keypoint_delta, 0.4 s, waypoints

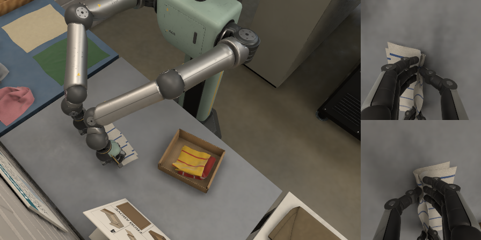R -293 1173 618, 14 98 10, 77 -17 62, 0, tips 0 -6 143, 23 13 147, 0 11 148, -23 13 147. L -183 1172 483, 13 99 11, -77 17 -62, 0, tips 0 5 142, 23 -13 146, 0 -12 148, -23 -13 147. Base. Camera 1202, 7 86 50, 100 -8 0

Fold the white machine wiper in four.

R500500500479505484520496517t500483502i500506500m500510498r500506500 L500500500480505484520496516t500517503i500494500m500491498r500494500 B500500500
